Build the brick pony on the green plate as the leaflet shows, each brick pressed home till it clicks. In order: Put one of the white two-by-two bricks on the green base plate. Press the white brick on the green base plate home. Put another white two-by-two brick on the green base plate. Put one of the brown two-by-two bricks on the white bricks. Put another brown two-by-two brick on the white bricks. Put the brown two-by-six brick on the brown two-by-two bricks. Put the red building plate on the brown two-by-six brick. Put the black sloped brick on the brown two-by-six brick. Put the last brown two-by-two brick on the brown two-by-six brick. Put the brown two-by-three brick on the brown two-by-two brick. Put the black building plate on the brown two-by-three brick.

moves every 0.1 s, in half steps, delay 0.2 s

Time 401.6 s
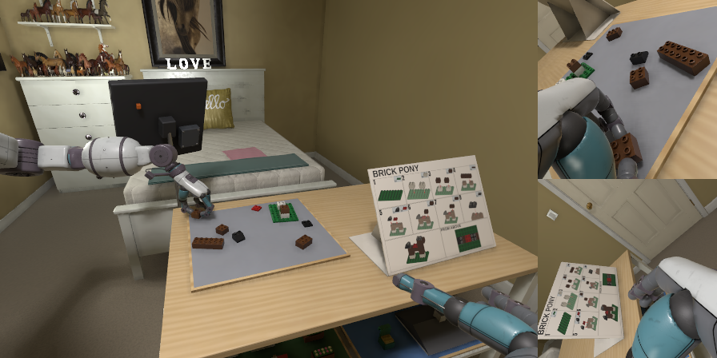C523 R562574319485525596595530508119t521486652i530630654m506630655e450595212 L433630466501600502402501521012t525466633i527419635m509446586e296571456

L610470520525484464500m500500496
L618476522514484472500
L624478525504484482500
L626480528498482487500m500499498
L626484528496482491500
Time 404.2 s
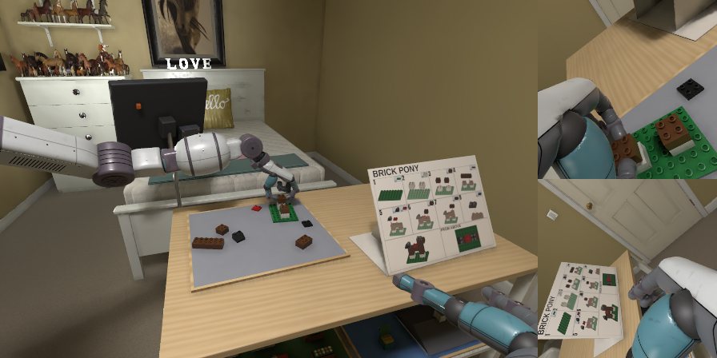C523 R562574319485525596595530508119t521486652i530630654m506630655e450595212 L511625483500600500402500481013t524466633i526419635m509445579e378573443

L500512500
L500518500
L500524500
L500526500
L500524500
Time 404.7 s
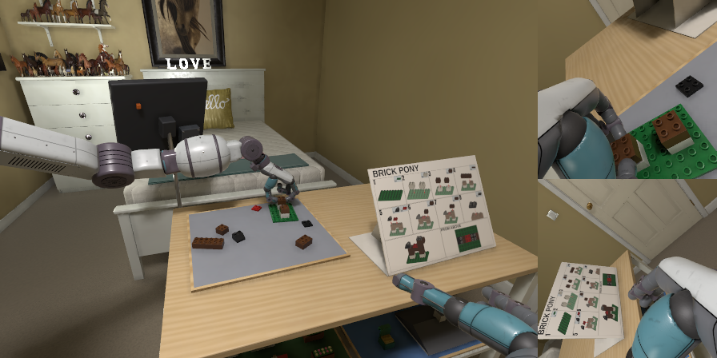C523 R562573319485525596595530508119t521486652i530630654m506630655e450595212 L511626483500600500402501481013t524466633i526419635m509445579e379573443

L500526500
hold
hold
L500520500
L500516500
L500510500
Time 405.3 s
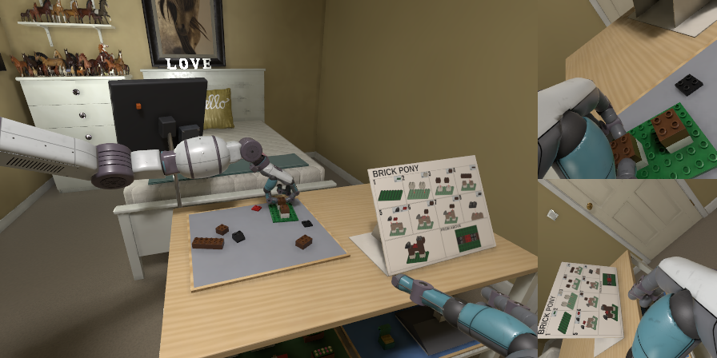C523 R561573318485525596595530508119t521486652i530630654m506630655e450595212 L511627483501600500402501481013t524466632i526419635m509445579e379573442

L500508500
hold
L500506500
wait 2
L500504500t501492497i502508497
L500502500t500500499i500501500
L500500500t500501500i500499500
L502498499
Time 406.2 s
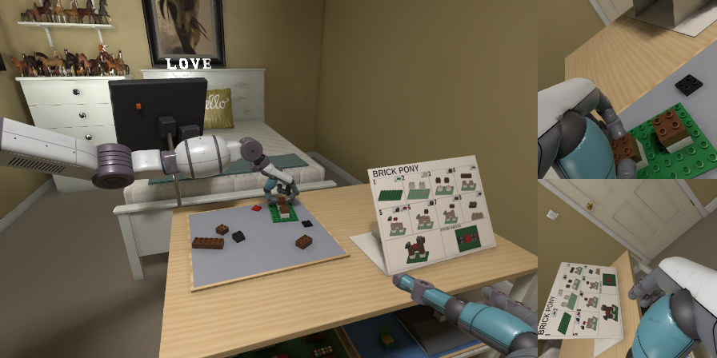C523 R562573319485525596595530508119t521486652i530630654m506630655e450595212 L511627483500600500402500481013t525466633i526419635m509445579e379573442

L502496499t500501500i500499500
L500494500t500502500i500499500
L500488500t500506502i499495500m500500501e498490507
L500482500t500509501i499490499m500501507
L499470498500498500500t500506500i499493500m500500507
L494466495500494497500t500502499m500500508
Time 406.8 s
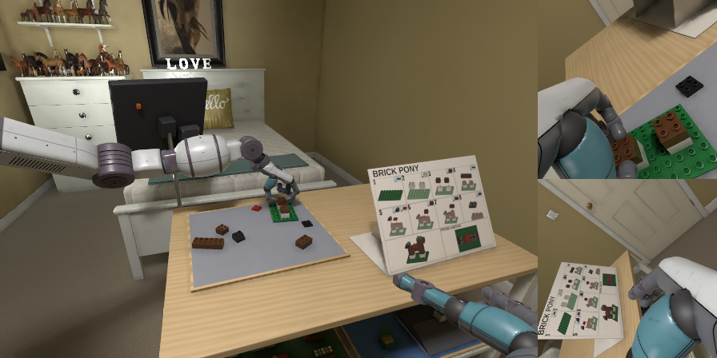C523 R562573319485525596595530508119t521486652i530630654m506630655e450595212 L511626483500600500402500481018t524469633i526416635m509445579e378573443

L477466480506486488500m500500507
L460476460512478479500m500500506
L443488443515470469500
L434488432517466462500m500500502
L426494421513460463500
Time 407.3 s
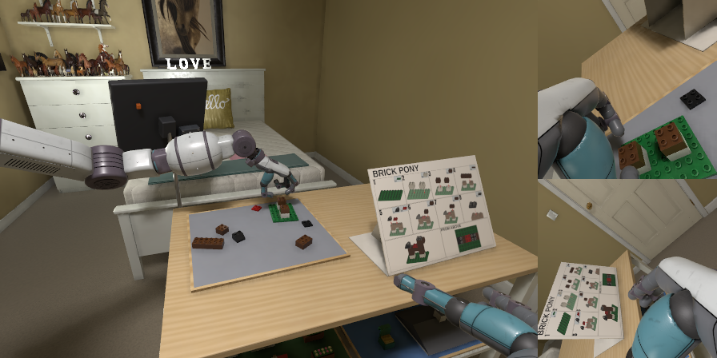C523 R562574319484525596595530508119t521486652i530630654m506630655e450595212 L507618479508600505404509472027t524475633i525409635m509446591e368578445

L422496411503456468500
L416498408494452475500
L414500407485448484500e454590397
L412502409483444490500e471578394
L414506407480444493500e483568390
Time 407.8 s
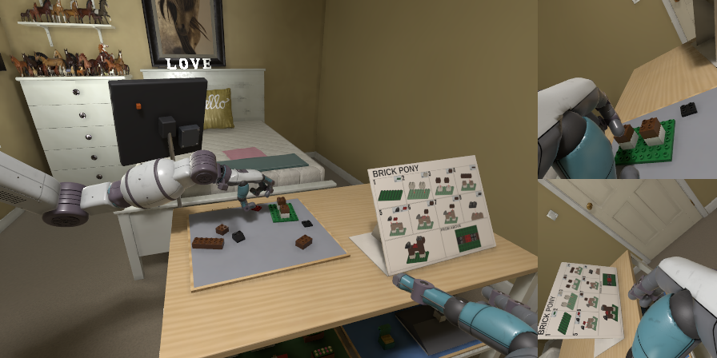C523 R562573319485525596595530508119t521486652i530630654m506630655e450595212 L489615460532593518427536442027t524475633i525409635m509446593e341604430

L415510406479446498500e498558390
L417512412478448507500e514548395
L425514419476450518500e536534408
L433518427473454528500e557520425
L443522437473462535500e561508442
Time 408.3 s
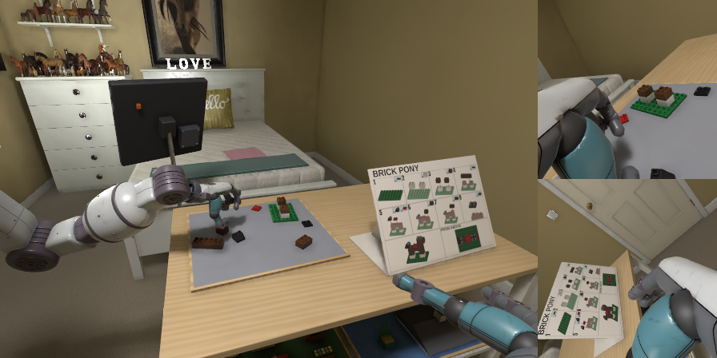C523 R562573319484525596595530508119t521486652i530630654m506630655e450595212 L466616436530594515465526410027t524475633i525409635m509446593e336621402

L453528450478468534500e557504455
L467528465485474526500e542502469
L479530478492480519500e527504472
L490520490496488511500e517500480
L498512497
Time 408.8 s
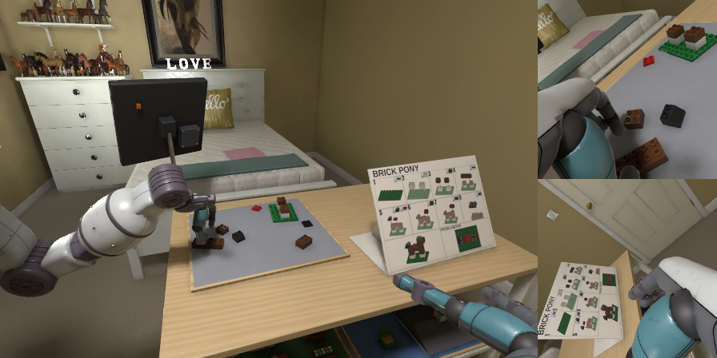C523 R562574319484525596595530508119t521486652i530630654m506630655e450595212 L451622421506600502494502400027t524475633i525409635m509446593e346625387

L500504500500498503500
hold
hold
hold
L503508510t500498500i500502500
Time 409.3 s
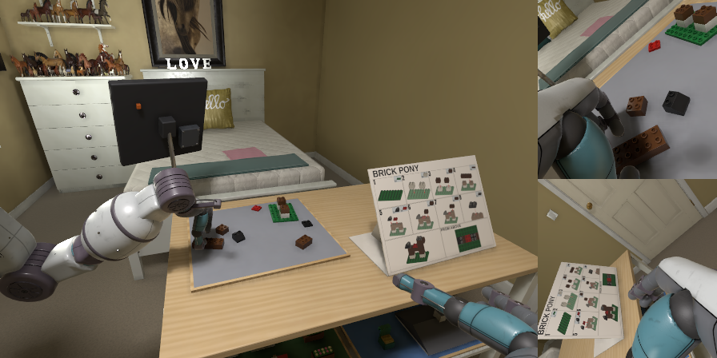C523 R562574319485525596595530508119t521486652i530630654m506630655e450595212 L449624420501600500500500400027t524475633i525409635m509446593e348625385

L504516519498502501500
L503528520t500494499i501506498m500500498
L501536514t499498500i500502500m500499500
L500534507t500497499i501503499m500500499
L501524502t500502500i500499501m500500501
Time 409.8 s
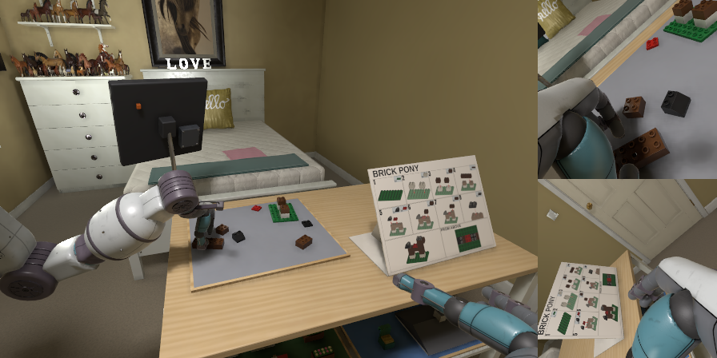C523 R562574319485525596595530508119t521486652i530630654m506630655e450595212 L450629423500600499499499400021t524471633i525413634m509446592e348625386

L502512499t500501501
Lt500501501
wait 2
L500500500501500502500t500498500i500502500
Lt500495500i500505500
L500500500500500500500
